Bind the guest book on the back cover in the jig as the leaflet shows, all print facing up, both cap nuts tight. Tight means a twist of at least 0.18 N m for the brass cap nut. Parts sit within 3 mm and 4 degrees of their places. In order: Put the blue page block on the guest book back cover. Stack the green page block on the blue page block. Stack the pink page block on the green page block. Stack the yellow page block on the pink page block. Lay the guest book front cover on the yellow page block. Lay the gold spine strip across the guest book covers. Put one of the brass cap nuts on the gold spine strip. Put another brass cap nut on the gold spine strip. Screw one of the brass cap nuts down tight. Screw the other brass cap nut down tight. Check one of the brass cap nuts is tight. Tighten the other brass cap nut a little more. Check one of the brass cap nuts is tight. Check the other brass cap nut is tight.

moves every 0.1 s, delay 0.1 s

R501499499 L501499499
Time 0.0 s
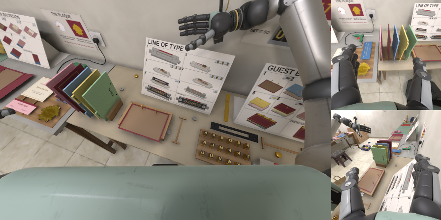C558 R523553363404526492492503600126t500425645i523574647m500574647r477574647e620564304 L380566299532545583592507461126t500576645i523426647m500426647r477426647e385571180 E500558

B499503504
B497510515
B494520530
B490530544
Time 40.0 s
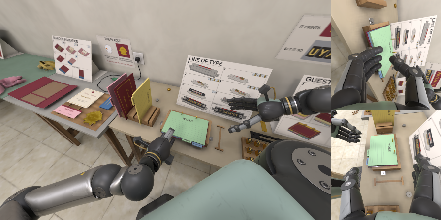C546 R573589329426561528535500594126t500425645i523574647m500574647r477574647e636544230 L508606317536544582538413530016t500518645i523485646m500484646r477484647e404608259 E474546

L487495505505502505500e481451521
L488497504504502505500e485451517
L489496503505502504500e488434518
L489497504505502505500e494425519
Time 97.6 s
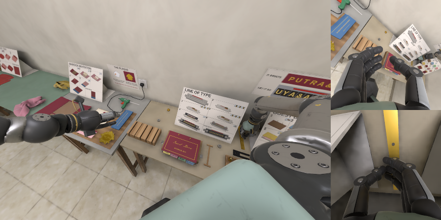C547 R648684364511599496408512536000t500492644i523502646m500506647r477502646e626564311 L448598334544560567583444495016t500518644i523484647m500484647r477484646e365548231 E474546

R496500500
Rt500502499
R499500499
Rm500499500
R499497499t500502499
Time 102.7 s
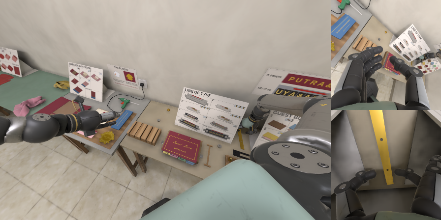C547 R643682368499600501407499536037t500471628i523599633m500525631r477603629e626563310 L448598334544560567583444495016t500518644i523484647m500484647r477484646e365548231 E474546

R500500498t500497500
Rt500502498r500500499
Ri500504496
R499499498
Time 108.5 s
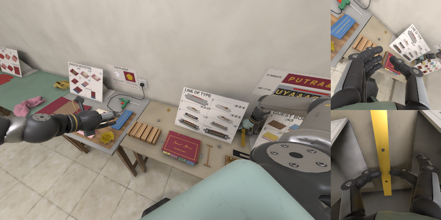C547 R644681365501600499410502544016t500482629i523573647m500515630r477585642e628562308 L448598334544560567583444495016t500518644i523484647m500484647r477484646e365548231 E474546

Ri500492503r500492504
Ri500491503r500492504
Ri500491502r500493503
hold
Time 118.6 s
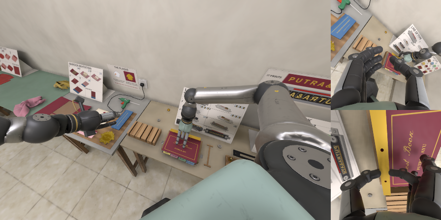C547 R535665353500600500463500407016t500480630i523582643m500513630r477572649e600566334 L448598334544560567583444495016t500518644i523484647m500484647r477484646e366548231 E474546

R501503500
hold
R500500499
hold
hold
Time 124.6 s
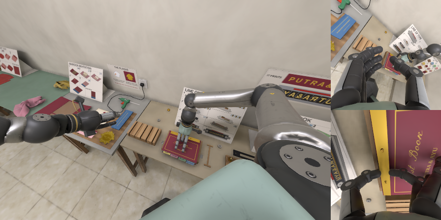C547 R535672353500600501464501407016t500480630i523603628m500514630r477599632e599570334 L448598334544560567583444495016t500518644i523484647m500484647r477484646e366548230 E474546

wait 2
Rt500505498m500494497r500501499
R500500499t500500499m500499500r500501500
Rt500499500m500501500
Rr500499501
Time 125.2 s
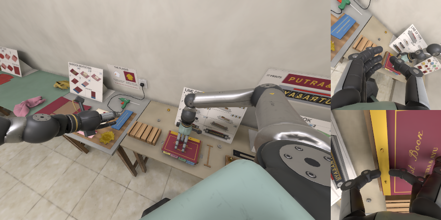C547 R535673353500600501464501407016t500480630i523603628m500514630r477600631e599570334 L448598334544560567583444495016t500518644i523484647m500484647r477484646e366548231 E474546

Rt500498500m500502500
Rt500497500m500505501r500501499
Rt500494500i500500501m500509501r500502498
Rt500492500m500511501r500503497
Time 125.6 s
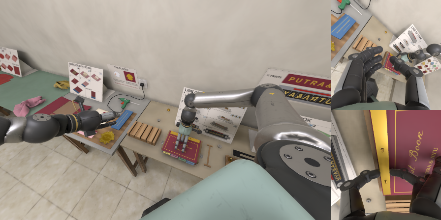C547 R535673353500600501464501407021t500478629i523603628m500517630r477599632e599570334 L448598334544560567583444495016t500518644i523484647m500484647r477484646e366548231 E474546

Rt500494499m500508500r500504496
Rt500496500r500504496
hold
Rm500501500
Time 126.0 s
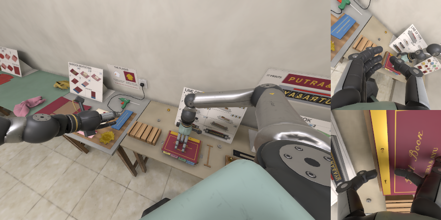C547 R535673353500600501464501407036t500472629i523603629m500526631r477599633e599570334 L448598334544560567583444495016t500518644i523484647m500484647r477484646e366548231 E474546

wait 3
Rt500501500
hold
hold
R500498499
R500495499
R500490499
R500484499
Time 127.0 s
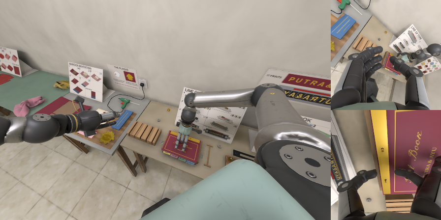C547 R535671353500600501464501407037t500472629i523603629m500526631r477598633e599570334 L448598334544560567583444495016t500518644i523484647m500484647r477484646e366548231 E474546

R500482499
R500483499
R500488499
R500494499
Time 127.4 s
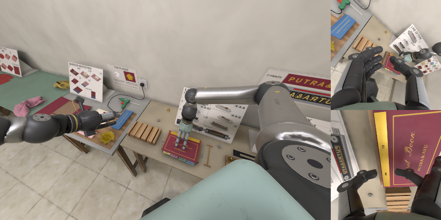C547 R535664354500600501464501407037t500472629i523603629m500526631r477598633e601567334 L448598334544560567583444495016t500518644i523484647m500484647r477484646e366548231 E474546

hold
hold
R507494496500502500500
R516488493499505501500
R530488488499509501500
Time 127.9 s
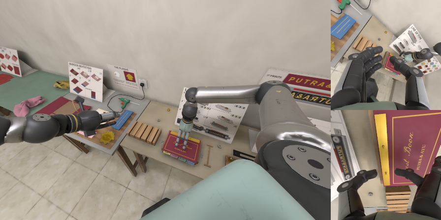C547 R536663353500600501463501407037t500472629i523603629m500526631r477598633e602566333 L448598334544560567583444495016t500518644i523484647m500484647r477484646e366548230 E474546

R542490482500512500500
R549492478500515500500
R551493478499516500500
R552493478499515500500
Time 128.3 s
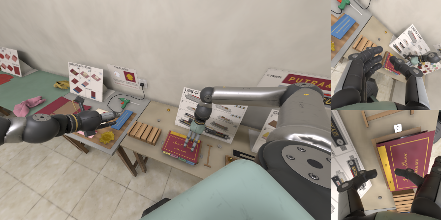C547 R553659346499600501447500415037t500472629i523603629m500526631r477598633e617561321 L448598334544559567583444495016t500518644i523484647m500484647r477484646e365548230 E474546

R552494477500515500500
R553495476500516500500
R553495477499516500500e527483450
R552496478499515500500e522486451
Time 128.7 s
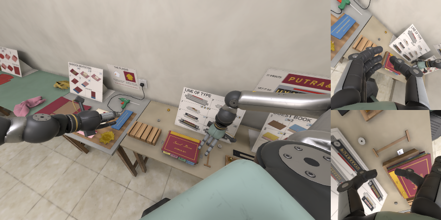C547 R576656337499600500428499430037t500472629i523603629m500526631r477598633e633554301 L448598334544560567583444495016t500518644i523484647m500484647r477484646e365548231 E474546

R552496478500516500500e517487449
R552497477500516500500
R553498476500516500500
R553499477500516500500
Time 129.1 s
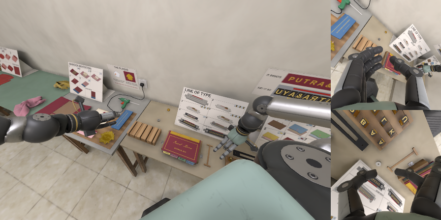C546 R599655328499600500414499449037t500472629i523603629m500526631r477598633e641547278 L448598335544560567583444495016t500518644i523484647m500484647r477484646e365548231 E474546

R552500477501515499500e502490459
R553500477502515498500e500492460
R552501477502516497500e499492463
R551502477503516496500
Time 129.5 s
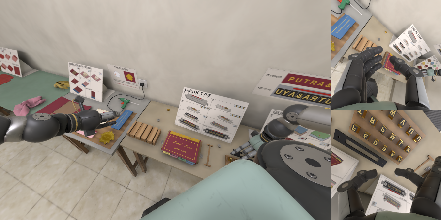C546 R622655318500600501404500471037t500472629i523603629m500526631r477598633e642542259 L448598335544560567583444495016t500518644i523484647m500484647r477484646e365548231 E474546

R551502477503516496500
R551503477502515496500
R552504477502515497500e497502482
R552505477501516499500e498505485
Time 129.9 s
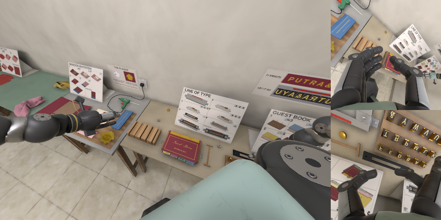C546 R645657309506600504400506495037t500472629i523603629m500526631r477598633e640539247 L448598335544560567583444495016t500518644i523484647m500484647r477484646e365548231 E474546

R552505477500516502500e499505492
R551506478499515505500e502508504
R548508479498515506500e504512512
R539514484499512506500
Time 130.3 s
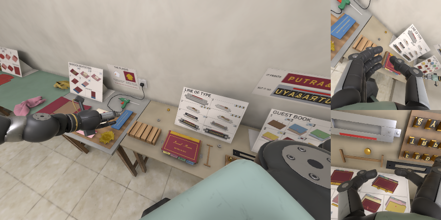C546 R668660300503600503402503519037t500472629i523603629m500526631r477598633e640542244 L448598335544560567583444495016t500518644i523484647m500484647r477484646e365548232 E474546

R527520488499508504500
R515526492499504502500
R505529496
R501526498
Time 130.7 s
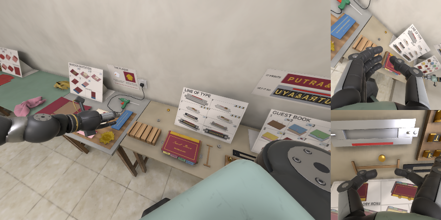C546 R681669294496600501405496532037t500472629i523603629m500526631r477598633e642550251 L448598335544560567583444495016t500518644i523484647m500484647r477484646e365549231 E474546

R499520499
R499511499
hold
R500499498500501500500
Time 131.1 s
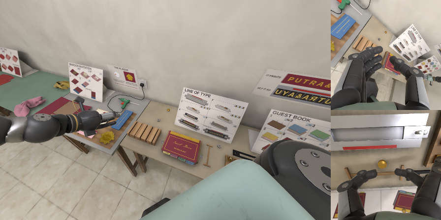C546 R681678294496600501405496532037t500472629i523603629m500526631r477598633e642556255 L448598335544560567583444495016t500518644i523484647m500484647r477484646e365549231 E474546

hold
hold
R503509498500498499500
R505518498500497498500
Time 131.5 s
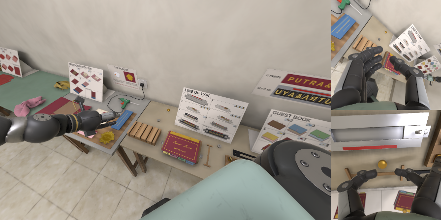C546 R681678294496600501406496533037t500472629i523603629m500526631r477598633e642556255 L448598335544560567583444495016t500518644i523484647m500484647r477484646e365549231 E474546

R504521499501497498500
R503519499
R501514498
R499508499
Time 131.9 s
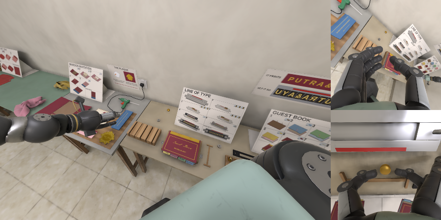C546 R683687294498600501404498529037t500472629i523603629m500526631r477598633e642562258 L448598335544560567583444495016t500518644i523484647m500484647r477484646e365548231 E474546

R499503499
Rr500503498
hold
Rt500499500r500503497
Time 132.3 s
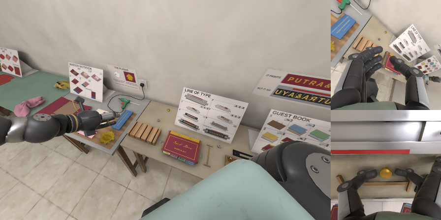C546 R684689294499600501404498529036t500472629i523603629m500526630r477600632e642563259 L448598335544559567583444495016t500518644i523484647m500484647r477484646e365549232 E474546

Rt500501500m500498500r500503497
R499500499t500505500m500495500
Rt500508501m500491501
R499499499t500511501m500490501
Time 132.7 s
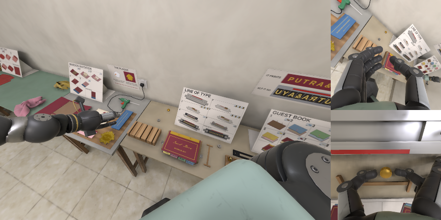C546 R684689294499600501404498529034t500473628i523603629m500525630r477602629e642563259 L448598335544560567583444495016t500518644i523484647m500484647r477484646e365549231 E474546

Rt500501500i500499501m500498499r500499501
Rt500501499i500494505m500497498r500494505
Rm500497497
Rt500502499i500494505m500495498r500494505
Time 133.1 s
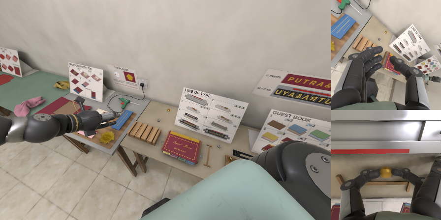C546 R683689294499600501404498529023t500478628i523600631m500519630r477600631e642563259 L448598335544560567583444495016t500518644i523484647m500484647r477484646e365548231 E474546

Ri500494505r500494505
Rt500503499i500494505r500494505
Ri500494505m500496499r500494505
R500498499i500494505r500494505
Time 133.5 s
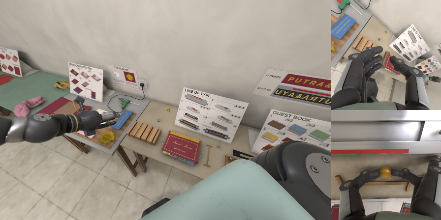C546 R683689294498600501404498529022t500479628i523597634m500518630r477596635e642563259 L448598335544560567583444495016t500518644i523484647m500484647r477484646e365548231 E474546

R500492499i500495504
R501484498t500503499r500496503
R500473499
R499462499
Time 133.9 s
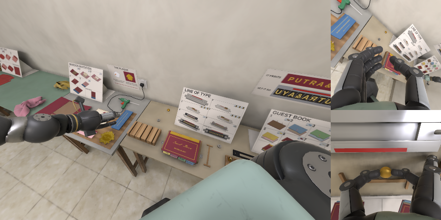C546 R683684294498600501404498529022t500479628i523592638m500518630r477591638e642558256 L448598335544560567583444495016t500518644i523484647m500484647r477484646e365548231 E474546

R496453500500499499500
R491450503500497498500
R474460509501493496500e495471477
R457475516502489494500e494479475
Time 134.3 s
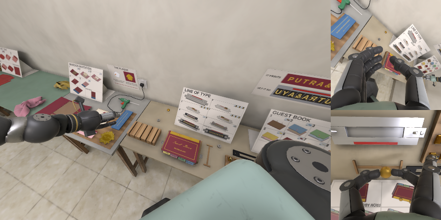C546 R682667294500600501404500527022t500479628i523591638m500518630r477591639e642546251 L448598335544560567583444495016t500518644i523484647m500484647r477484646e365549231 E474546

R447486521502486493500e496487486
R446491521501485495500e498491496
R446494521501485498500e500495504
R446494521500485501500e501497510
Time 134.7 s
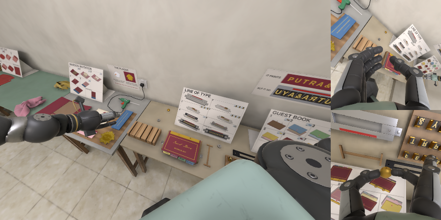C546 R661659303509600504401509508022t500479628i523591638m500518630r477591639e640539245 L448598335544560567583444495016t500518644i523484647m500484647r477484646e365548232 E474546

R446495521498485503500e503500518
R446496521497485504500e504503524
R446496521497486504500e504505528
R446496521497486504500e503507532
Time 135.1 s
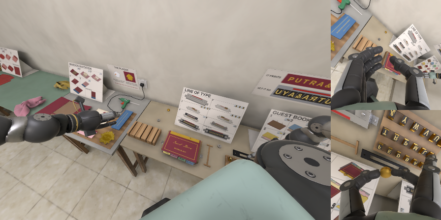C546 R638657312505600504401506485022t500479628i523591638m500518630r477591639e641539252 L448598335544560567583444495016t500518644i523484647m500484647r477484646e365548231 E474546

R446497521497485504500e502510536
R446498521498485503500e500511540
R446499521499485502500e498513542
R446500520499485502500e495516545
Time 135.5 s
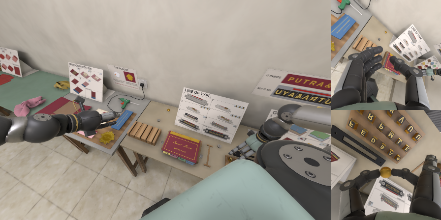C546 R614656322500600500407500463022t500479628i523591638m500518630r477591639e642543267 L448598335544560567583444495016t500518644i523484647m500484647r477484646e365548231 E474546

R445500521499485501500
R445500521500486500500
R445501521500486500500
R446502521500485500500
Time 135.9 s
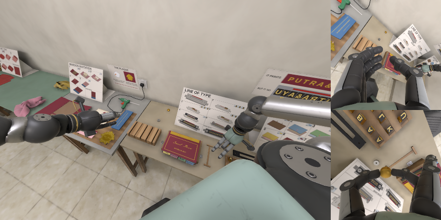C546 R590657331499600499417498444022t500479628i523591638m500518630r477591639e638550288 L448598335544560567583444495016t500518644i523484647m500484647r477484646e365548231 E474546

R446503521500485500500
R445503521500485500500
R446503520501486500500
R445504520501485500500
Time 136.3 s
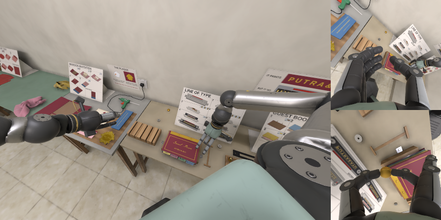C547 R567658341499600498432498427022t500479628i523591638m500518630r477591639e627558310 L448598335544560567583444495016t500518644i523484647m500484647r477484646e365548231 E474546

R446505521501485500500e456513543
R448506520501486500500e455510538
R451506518500487500500
R456506516499489500500e455506528
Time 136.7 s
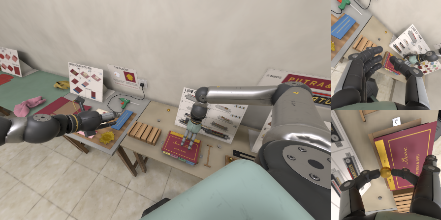C547 R543661350500600499450499413022t500479628i523591638m500518630r477591639e608564329 L448598334544560567583444495016t500518644i523484647m500484647r477484646e366548231 E474546

R468507512500492501500e465500520
R481508507500495500500e477500512
R493505502500497500500
hold
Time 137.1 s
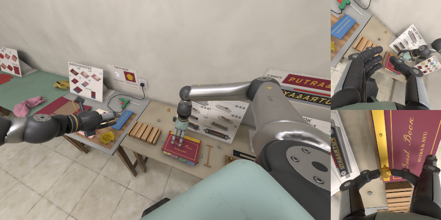C547 R529665356500600498462498407022t500479628i523591638m500518630r477591639e594565338 L448598334544560567583444495016t500518644i523484647m500484647r477484646e366548230 E474546

hold
hold
R500499499
hold
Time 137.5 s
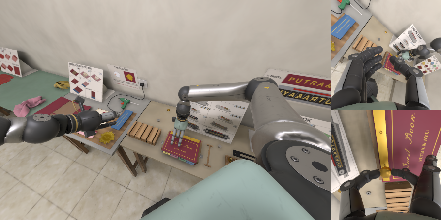C547 R528665356500600498463498407022t500479628i523591638m500518630r477591639e593565338 L448598334544560567583444495016t500518644i523484647m500484647r477484646e365548230 E474546

Rt500503499i500501499r500501499
hold
hold
Ri500502499r500502499
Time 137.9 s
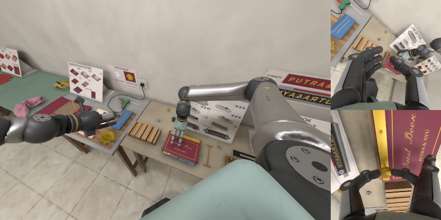C547 R528665356500600498463498407022t500479628i523590639m500518630r477590639e593565338 L448598334544560567583444495016t500518644i523484647m500484647r477484646e366548230 E474546

Ri500502499r500502499
hold
Ri500501499r500501499
hold
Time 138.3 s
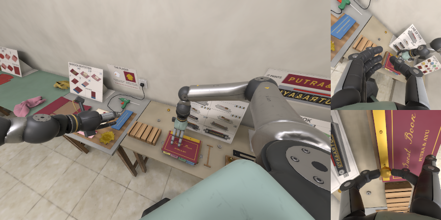C547 R528665356500600498463498407022t500479628i523591639m500518630r477590639e593565338 L448598334544560567583444495016t500518644i523484647m500484647r477484646e366548230 E474546

hold
hold
R501506499
R502513500
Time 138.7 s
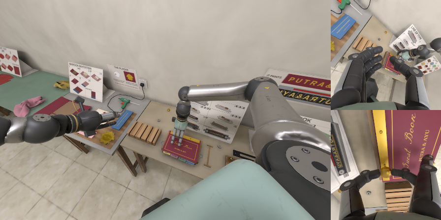C547 R528665356500600498463498407022t500479628i523588641m500518630r477588641e593565338 L448598334544560567583444495016t500518644i523484647m500484647r477484646e366548230 E474546

R502512500
R500506500
R500503499
R500502499
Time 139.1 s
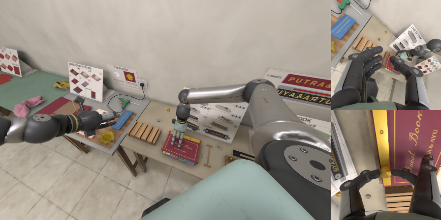C547 R529670356500600498463498407022t500479628i523588641m500518630r477587641e592567338 L448598334544560567583444495016t500518644i523484647m500484647r477484646e366548230 E474546

R501502499
R501502499
R500501499
hold
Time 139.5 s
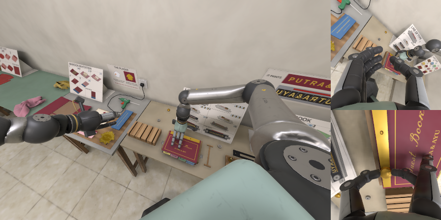C547 R529671357500600498463498407021t500479628i523588641m500518630r477587641e592568338 L448598334544560567583444495016t500518644i523484647m500484647r477484646e366548231 E474546

hold
hold
Rt500502499i500501499m500497499r500501499
Rt500501500i500501500m500499500r500501500
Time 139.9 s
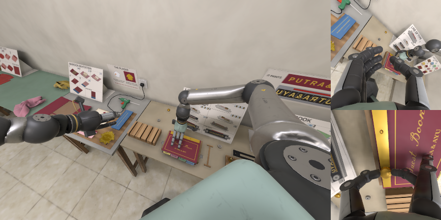C547 R529671356500600498463498407022t500479628i523588641m500518630r477587641e592568338 L448598334544560567583444495016t500518644i523484647m500484647r477484646e366548230 E474546

Rt500499500m500501500
Ri500502499
Rt500499500
Rt500498500i500499501m500501500r500499501
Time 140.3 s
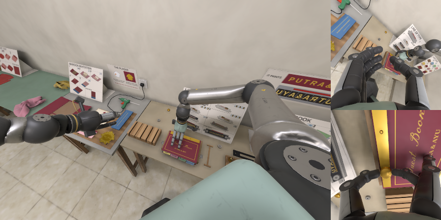C547 R529671356500600498463498407024t500478629i523588640m500519630r477588641e592568338 L448598334544560567583444495016t500518644i523484647m500484647r477484646e366548230 E474546

Rt500496500i500503498m500504500r500503498
Rt500494500i500508494m500507500r500509494
Ri500510493r500511491
Ri500506495r500511492
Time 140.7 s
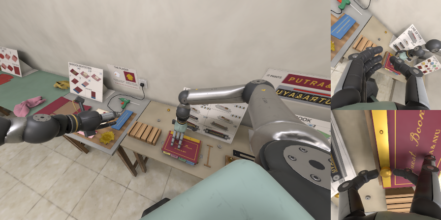C547 R529671356500600498463498407032t500475628i523591638m500524630r477592638e592568338 L448598334544560567583444495016t500518644i523484647m500484647r477484646e366548230 E474546

Ri500504497r500508494
Ri500507494r500505496
hold
hold
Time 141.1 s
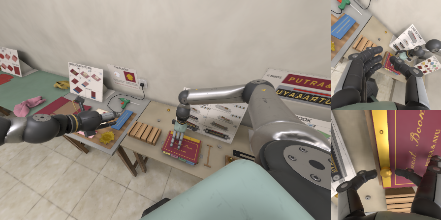C547 R529671357500600498463498407037t500472628i523599632m500526630r477602630e592568338 L448598334544560567583444495016t500518644i523484647m500484647r477484646e366548230 E474546

Ri500503497r500502498
R500497499r500502498
R500493499i500503497
R501488500
R501484500
